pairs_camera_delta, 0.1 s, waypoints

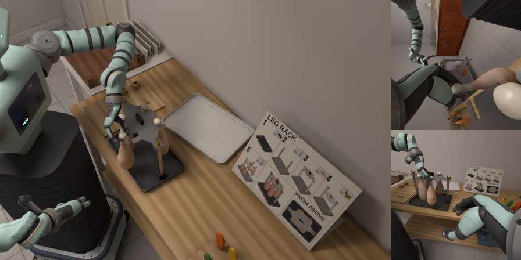R -369 225 1109, -22 8 97, 93 -28 23, 46, tips 12 10 105, 18 68 105, 4 69 105. L -260 23 1306, 50 77 40, 56 -64 53, 20, tips 12 -22 104, 18 -54 105, 3 -55 105. Base. Camera 1262, 0 -64 -77

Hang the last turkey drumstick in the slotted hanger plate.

R: position x=+0 y=+1 z=+0 rotation rx=-0.4 ry=+0.4 rz=+0.4 thumb thumb_x=+0 thumb_y=-1 thumb_z=+0 index index_x=+0 index_y=+0 index_z=+0 middle middle_x=+0 middle_y=+1 middle_z=+0 | L: position x=+5 y=+2 z=+3 rotation rx=+0.0 ry=-0.1 rz=+0.0 grip=-14 thumb thumb_x=+1 thumb_y=-22 thumb_z=-8 index index_x=-1 index_y=+14 index_z=-5 middle middle_x=+1 middle_y=+7 middle_z=-3 | base forward=+0 left=+0 turn_left=-0.1
